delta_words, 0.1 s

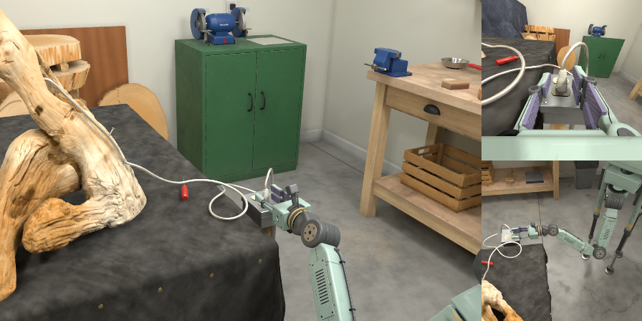R 92 615 1219, -45 4 89, 89 -7 46, 39. Camera 1447, 1 39 92, 100 -3 0

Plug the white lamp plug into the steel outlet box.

R right 9 up 3 near 15 tipaway 0
